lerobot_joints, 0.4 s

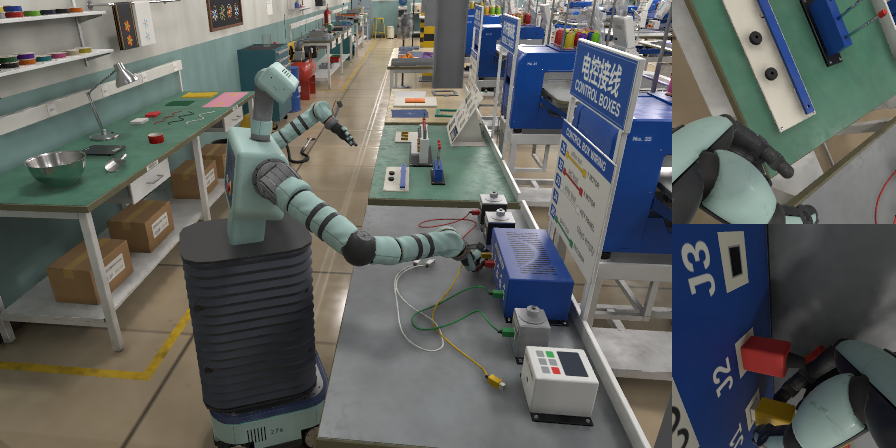R joints 43 64 -37 77 -108 35 -21, 674 -376 50, 93 37 -2, -3 1 -100, 11, tips 13 23 104, 13 57 105, 6 36 61. L joints 18 66 23 98 -114 100 -116, 498 399 225, 27 -93 -25, -51 -36 78, 16, tips 13 -19 104, 13 -60 105, 5 -37 62. Torso joints 198. Base. Camera -132 -1586 815, 24 87 -42, 96 -28 -3
{"right_j1.pos": 42.8, "right_j2.pos": 63.7, "right_j3.pos": -36.9, "right_j4.pos": 77.5, "right_j5.pos": -108.2, "right_j6.pos": 35.4, "right_j7.pos": -20.5, "right_grip.pos": 14, "right_thumb_x.pos": 13.1, "right_thumb_y.pos": 22.8, "right_thumb_z.pos": 104.4, "right_index_x.pos": 12.7, "right_index_y.pos": 56.7, "right_index_z.pos": 105.3, "right_middle_x.pos": 5.7, "right_middle_y.pos": 36.2, "right_middle_z.pos": 61.1, "left_j1.pos": 18.4, "left_j2.pos": 65.9, "left_j3.pos": 23.3, "left_j4.pos": 98.1, "left_j5.pos": -114.2, "left_j6.pos": 100.0, "left_j7.pos": -116.1, "left_grip.pos": 20, "left_thumb_x.pos": 12.9, "left_thumb_y.pos": -19.1, "left_thumb_z.pos": 104.3, "left_index_x.pos": 13.1, "left_index_y.pos": -59.8, "left_index_z.pos": 105.5, "left_middle_x.pos": 5.0, "left_middle_y.pos": -36.5, "left_middle_z.pos": 62.1, "t1.pos": 197.9, "forward.pos": 0.0, "left.pos": 0.0, "turn_left.pos": 0.0}

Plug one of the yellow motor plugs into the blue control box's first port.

{"right_j1.pos": 40.0, "right_j2.pos": 65.7, "right_j3.pos": -36.5, "right_j4.pos": 83.5, "right_j5.pos": -113.0, "right_j6.pos": 34.2, "right_j7.pos": -13.3, "right_grip.pos": 13, "right_thumb_x.pos": 13.4, "right_thumb_y.pos": 22.8, "right_thumb_z.pos": 104.1, "right_index_x.pos": 12.6, "right_index_y.pos": 56.3, "right_index_z.pos": 105.3, "right_middle_x.pos": 5.7, "right_middle_y.pos": 36.1, "right_middle_z.pos": 62.9, "left_j1.pos": 18.5, "left_j2.pos": 65.9, "left_j3.pos": 23.3, "left_j4.pos": 98.1, "left_j5.pos": -114.2, "left_j6.pos": 100.0, "left_j7.pos": -116.1, "left_grip.pos": 20, "left_thumb_x.pos": 13.2, "left_thumb_y.pos": -19.3, "left_thumb_z.pos": 104.7, "left_index_x.pos": 13.1, "left_index_y.pos": -59.6, "left_index_z.pos": 105.4, "left_middle_x.pos": 4.8, "left_middle_y.pos": -37.0, "left_middle_z.pos": 61.6, "t1.pos": 197.9, "forward.pos": 0.0, "left.pos": 0.0, "turn_left.pos": 0.0}
